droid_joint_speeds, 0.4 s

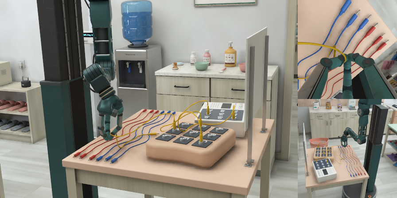R joints 69 -10 114 32 -95 108, 207 -220 61, -12 -3 -99, -98 -14 12, 0, tips 0 -6 153, 6 4 154, -7 4 153. Torso joints 794. Base. Camera 912 -1449 552, -39 89 -24, 92 39 -4

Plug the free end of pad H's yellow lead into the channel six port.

[0.04, 0.03, -0.22, 0.10, 0.16, -0.07, 0.81, 0.000, -0.076, 0.013, 0.074, 0.043, 0.022, -0.066, 0.040, 0.020, 0.000, 0.000, 0.000, 0.000]
